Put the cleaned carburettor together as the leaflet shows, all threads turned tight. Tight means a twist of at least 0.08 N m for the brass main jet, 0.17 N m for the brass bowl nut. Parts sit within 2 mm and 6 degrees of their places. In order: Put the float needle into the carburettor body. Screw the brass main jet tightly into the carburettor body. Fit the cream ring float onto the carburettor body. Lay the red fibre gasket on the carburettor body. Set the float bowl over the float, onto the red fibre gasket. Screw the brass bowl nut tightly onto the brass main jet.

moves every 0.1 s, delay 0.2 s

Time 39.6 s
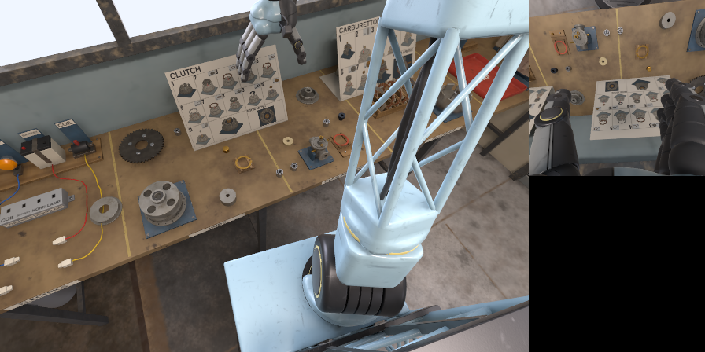C558 R506617421501600499403500474152t500408676i530590678m500590678r470590678e537507318

hold
Ri500503499r500503499
Ri500513494r500513494
Ri500520490r500520490
Ri500528483r500528483
Ri500521485r500521485
Ri500511491r500511491
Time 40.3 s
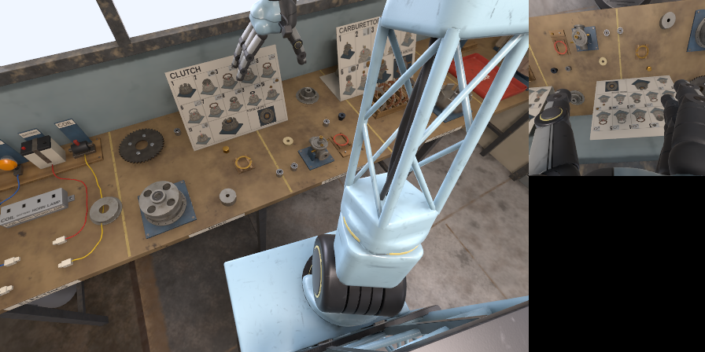C558 R506617421501600499403500474152t500408676i530606671m500590678r470606671e537507318

Ri500505496r500505496
hold
Ri500507494r500507494
R507504499500498500500t500504500m500497500
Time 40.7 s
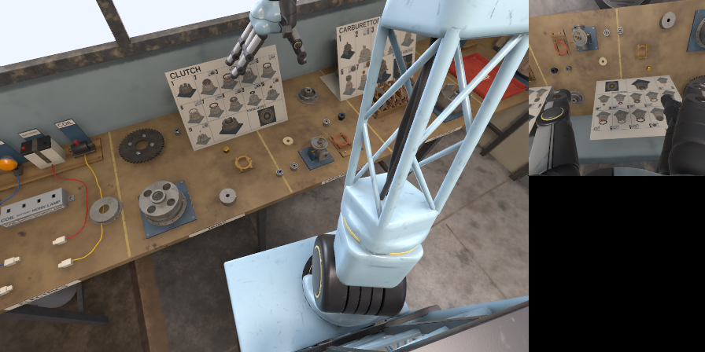C558 R506617421501600499403500474152t500407676i530619662m500590678r470619662e537506318

R517511497500496501500t500507500m500493500
R528518495501493501500t500510500m500490500
R535522494501489500500t500510500m500490500
R539525493500486500500t500510499m500490499
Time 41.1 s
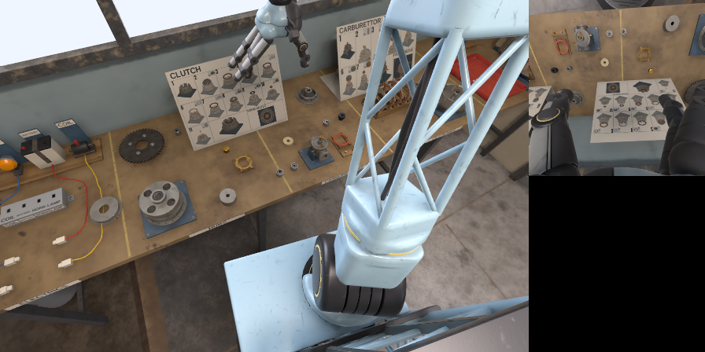C558 R513621419500600500405500468145t500414676i530625657m500583679r470625657e539506316

R542527493500485500500t500508499m500490499
R543527493500484499500t500507500m500490500
R542526492500483499500t500506500m500490500
R541527493500483500500t500507500m500489500
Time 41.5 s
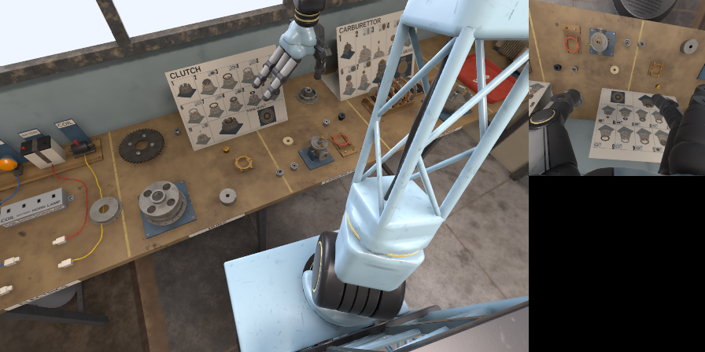C558 R530633416500600500415500448121t500425676i530625657m500570678r470625657e544506317

R542527493500483500500t500507500m500488500
R542526493501482499500t500508499m500488500
R541526493501482499500t500508499m500489500
R541527492500483499500t500509500m500489497
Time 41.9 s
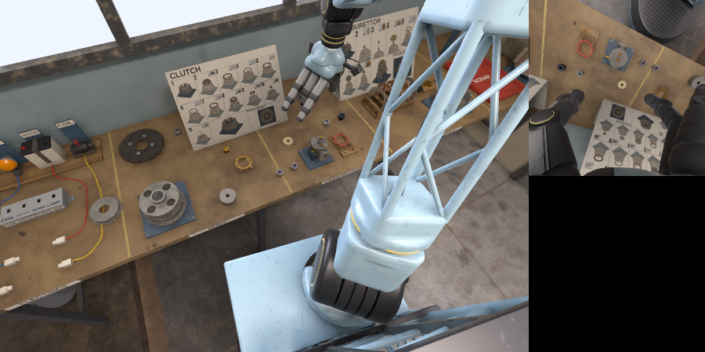C558 R548644413500600500432499427100t500433676i530625657m500556678r470625657e550508319

R541527493500484499500t500509500m500489492
R540528493500485500500t500509500m500489487
R539528493500486500500t500509500m500490485
R535528494500488499500t500509499m500490490
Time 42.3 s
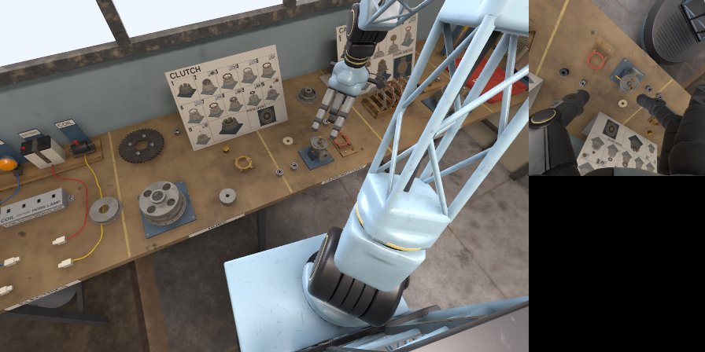C558 R566656409500600500452499412075t500442676i530625657m500541670r470625657e559510323

R528526495501491499500t500510494m500490495
R519522496501494499500t500511490m500490499e522509508
R512518497500497500500t500511486m500489500e523509506
R506512499500499500500t500511487m500495500e516507504
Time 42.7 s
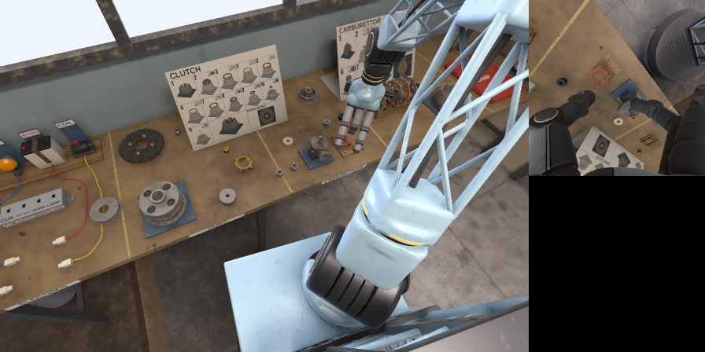C558 R577666407500600500465500406054t500453673i530625657m500530660r470625657e566513327

R501505500t500510491m500495500
R499500500t500508496m500496500
Rt500506499
Rt500505501
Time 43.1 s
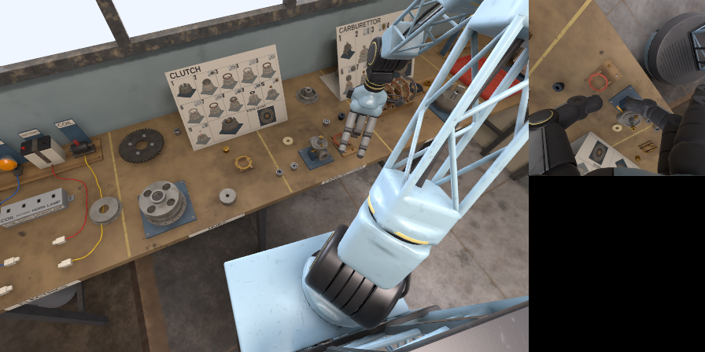C558 R580671406500600500467500406030t500468657i530625657m500521660r470625657e573516329

Rt500506501
hold
Rt500505500
Rt500505500
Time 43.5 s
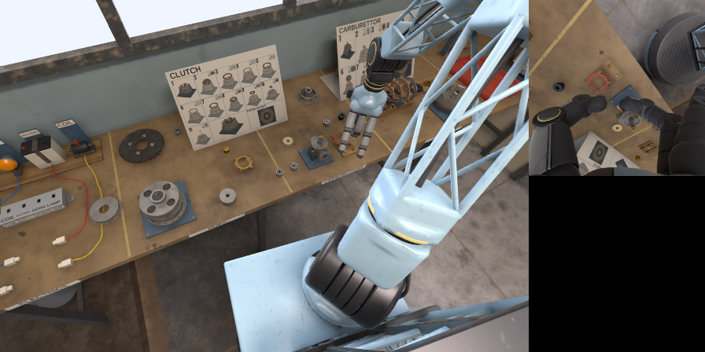C558 R579671406500600500467500406023t500473658i530625657m500519660r470625657e573516329

R500503500t500500499m500498499
R500513500t500502498i500498501m500495497r500498501e510506507
R500525500t500502500i500500499m500499500r500500499e516512513
R501536500t500502500i500500499m500499500r500500499e516517521
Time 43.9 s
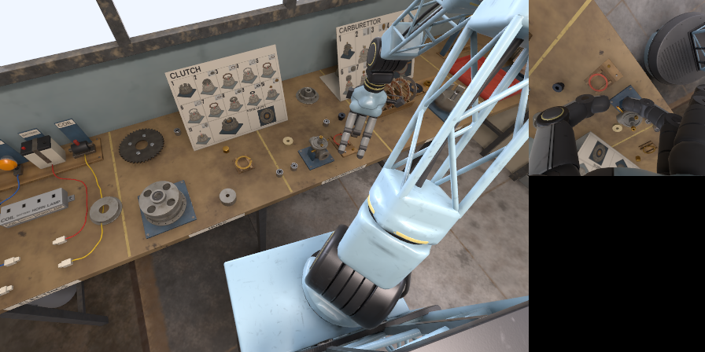C558 R580672406500600500467500406018t500477658i530625657m500518660r470625657e573516329

R500541499500499500500i500502499m500503502r500502499
R499540499t500501500m500502501
R500535500
R500527500
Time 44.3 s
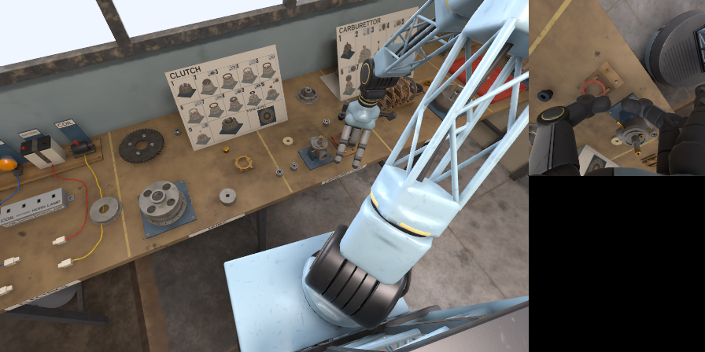C558 R580689406500600499468499405016t500478658i530625656m500518660r470625656e580526340

R500519500
R500509499
hold
R500499500
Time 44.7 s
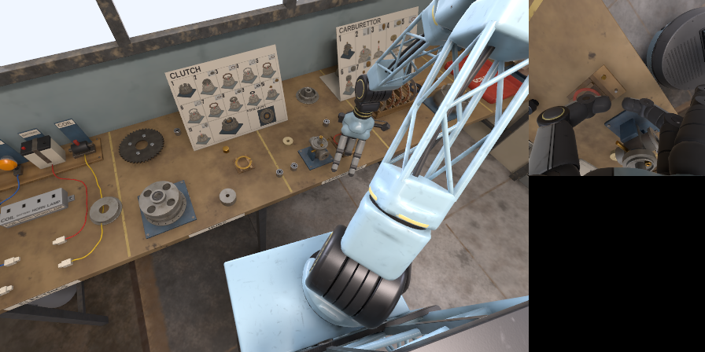C558 R579698406500600500468499405016t500479658i530625657m500518660r470625657e582530346

hold
hold
R501508499
R502516499
R502518500
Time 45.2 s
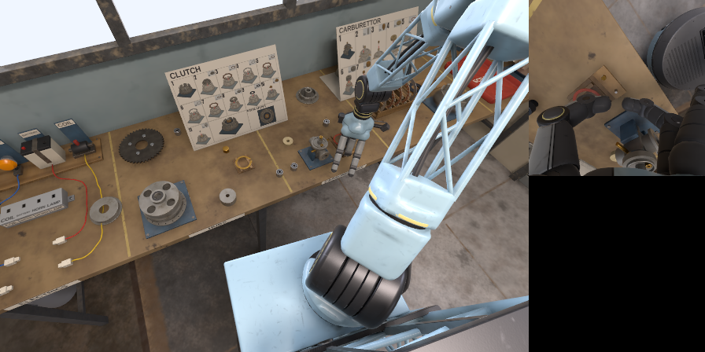C558 R580698406500600500468500405016t500479658i530625657m500518660r470625657e582531347

R501513500
R500506499
hold
hold
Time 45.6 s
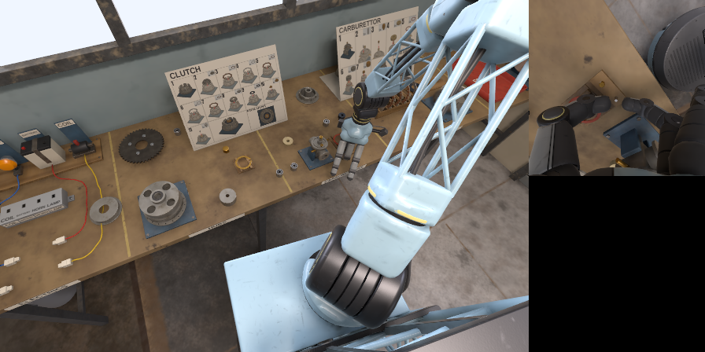C558 R580705406500600500468500405016t500479658i530625657m500518660r470625657e583534351

hold
Rt500504500m500496500
Rt500505500m500495500
Rt500505500m500495500
Rt500504500m500495500
Rt500504500m500495500
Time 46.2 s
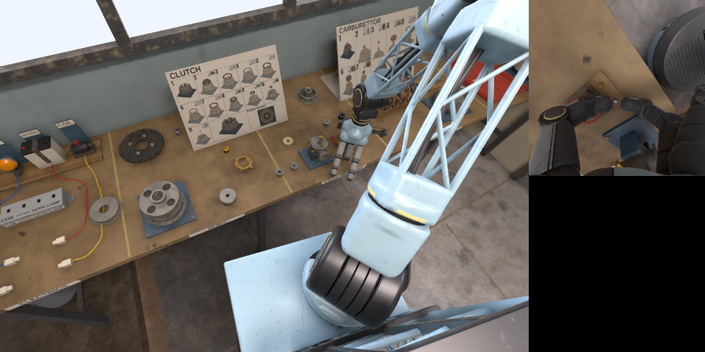C558 R580705406500600500468500405011t500481658i530625657m500515660r470625657e583534351

Rm500495500
Rt500504500m500495500
Rt500504500m500497500
Rt500504500
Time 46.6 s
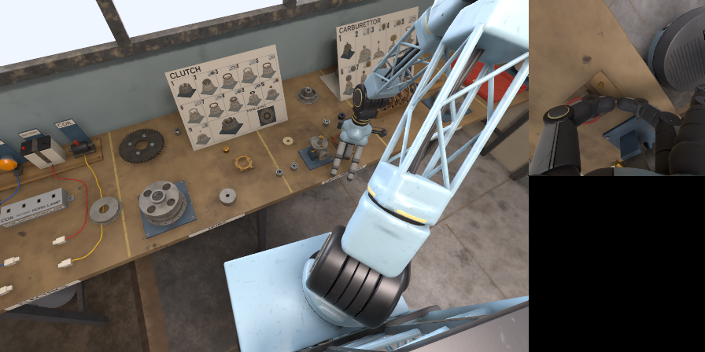C558 R580705406500600500468500405000t500486658i530625657m500509660r470625657e583534351

Rt500500499i500499501m500497498r500499501
R500501500i500497502r500497502
Ri500496503r500496503
Ri500496503m500498499r500496503
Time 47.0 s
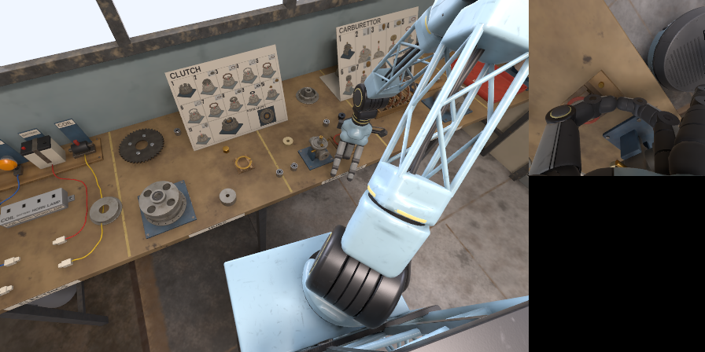C558 R580705406500600500468500405000t500488659i530625657m500508661r470625657e583534351

Ri500495504r500495504
hold
R500499500
R500497500
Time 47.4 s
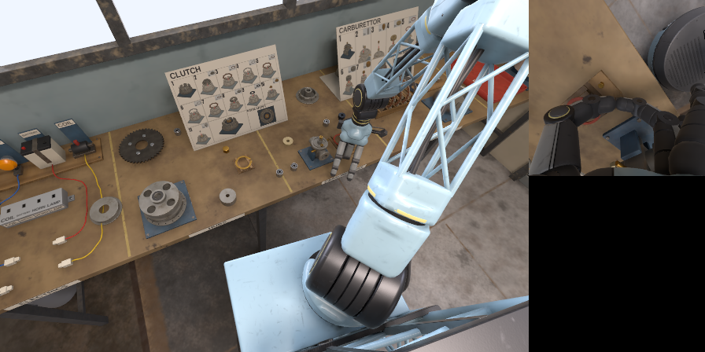C558 R580705406500600500468500405000t500486658i530620661m500507660r470620661e583534351

R499493500i500498501r500498501
R499489500
R500486500i500499501
R501484500
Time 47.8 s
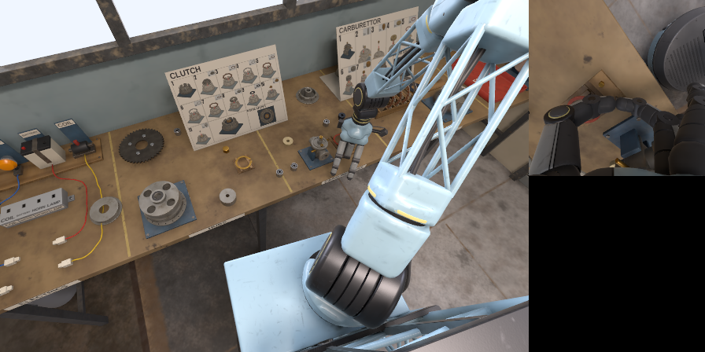C558 R580704406500600500468500405000t500486658i530616664m500507660r470616664e583533350

R501486500
R500493500
hold
hold
